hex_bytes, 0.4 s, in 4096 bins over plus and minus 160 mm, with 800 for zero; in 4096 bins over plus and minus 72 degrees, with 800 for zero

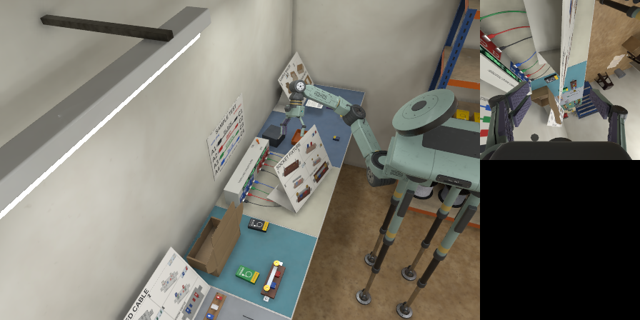R 184 1182 1373, -15 78 -61, 77 -30 -56, 101. Base. Camera 1517, -6 70 71, 100 8 0

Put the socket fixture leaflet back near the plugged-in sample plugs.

7648637238EE7B0739000800800800
